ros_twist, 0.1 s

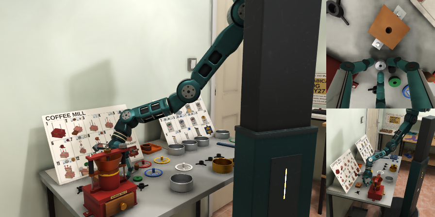R 208 467 24, 0 0 -100, 49 -87 1, 35, tips 0 -26 152, 23 13 152, -22 13 152. Base. Camera -766 576 481, 94 -29 -18, -30 -95 -2

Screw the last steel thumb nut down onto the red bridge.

twist: {linear: {x: 0.001, y: 0.000, z: -0.020}, angular: {x: 0.00, y: 0.00, z: 0.00}}
gripper: {position: 0.035}
thumb: {thumb_x: 0.000, thumb_y: 0.000, thumb_z: 0.000}
index: {index_x: 0.000, index_y: 0.000, index_z: 0.000}
middle: {middle_x: 0.000, middle_y: 0.000, middle_z: 0.000}
cmd_vel: {linear: {x: 0.000, y: 0.000}, angular: {z: 0.00}}
